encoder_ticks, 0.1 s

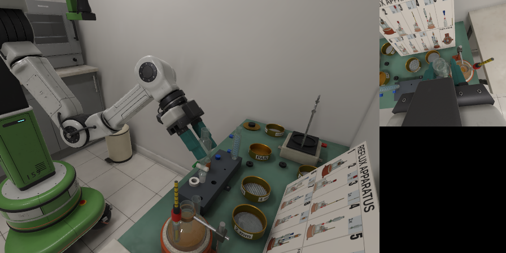R joints -3 34 -22 99 -8 -91 26, 976 105 283, 70 -3 -71, -4 -100 0, 39. Torso joints 507. Base. Camera 1154 -251 553, -47 75 -47, 84 54 2
2008,2433,1794,3178,1960,1014,2345,39,507,0,0,2048

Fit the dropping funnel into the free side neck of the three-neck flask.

2036,2419,1805,3179,1973,1036,2315,29,507,0,0,2048
